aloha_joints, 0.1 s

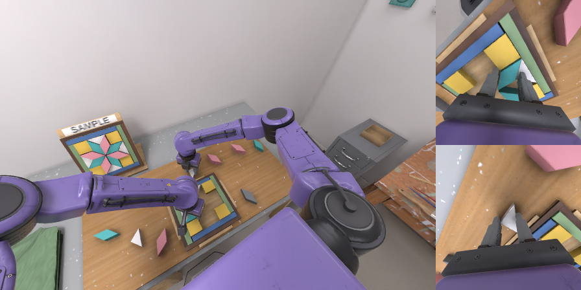R joints 81 36 74 88 -74 -81 -56, 521 -155 41, 0 0 -100, -72 -69 0, 33. L joints 103 -6 53 102 -67 -58 67, 336 -69 52, 0 0 -100, 76 65 0, 42. Torso joints 808. Base. Camera 115 -42 719, 53 -34 -77, -54 -84 0
[1.805, -0.105, 0.920, 1.772, -1.165, -1.017, 1.164, 0.45, 1.411, 0.620, 1.291, 1.536, -1.296, -1.414, -0.970, 0.35, 0.808, 0.000, 0.000, 0.000]

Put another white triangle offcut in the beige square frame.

[1.851, -0.047, 0.923, 1.837, -1.156, -1.018, 1.225, 0.45, 1.448, 0.667, 1.290, 1.627, -1.282, -1.446, -0.992, 0.25, 0.809, 0.000, 0.000, 0.000]
